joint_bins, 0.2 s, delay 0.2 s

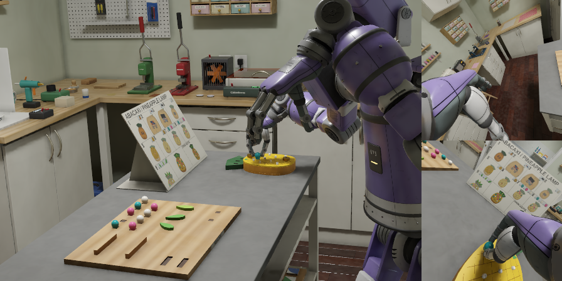R joints -22 34 88 73 65 -77 -48, 21 -715 935, 1 0 -100, 86 -52 1, 7, tips 16 31 125, 15 62 125, 7 45 63, -10 43 55. L joints 90 52 -33 119 70 -114 48, 427 234 1281, 0 0 -100, -100 0 0, 96, tips 15 12 123, 21 -106 124, 4 -106 125, -13 -107 122. Torso joints 517. Base. Camera 954 1235 1569, -35 -90 -26, -93 37 -4

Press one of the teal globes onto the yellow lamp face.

128 128 128 129 127 128 130 0 128 128 128 128 128 128 128 128 128 128 128 128 128 128 128 128 128 128 128 255 128 128 128 128 128 128 128 128 128 128 128 128 128 128 128 128
